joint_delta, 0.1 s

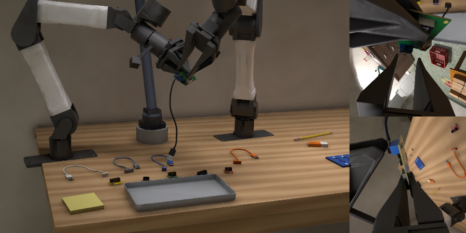R joints 72 -22 117 29 113 -69, 263 -6 257, 60 61 -51, -43 -28 -86, 9. L joints 41 12 66 64 63 16, 306 -33 275, 12 -71 -70, 61 60 -51, 30. Camera 1472 -577 501, -88 39 -26, 40 92 2

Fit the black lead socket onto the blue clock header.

R500500500503500500491 L507497516485506506500
